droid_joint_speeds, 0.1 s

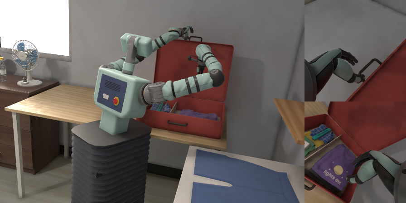R joints 110 76 -63 103 133 -103 61, 502 -194 352, -16 -8 -98, 88 45 -18, 35, tips 13 15 104, 18 63 105, 3 63 106. L joints 115 34 -43 57 33 -72 70, 747 99 596, 84 9 -53, -53 -5 -85, 41, tips 13 -13 104, 18 -66 105, 4 -67 105. Torso joints 187. Base. Camera -957 -1194 748, 69 66 -31, 71 -70 8

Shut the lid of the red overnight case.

[0.00, 0.00, 0.00, 0.00, 0.00, 0.00, 0.00, 0.57, 0.000, 0.000, 0.000, 0.000, 0.000, 0.000, 0.000, 0.000, 0.000, 0.06, -0.09, -0.09, -0.40, -0.23, 0.45, -0.06, 0.61, 0.000, -0.038, 0.000, 0.000, 0.014, 0.000, 0.001, 0.025, 0.001, 0.000, 0.000, 0.000, 0.00]
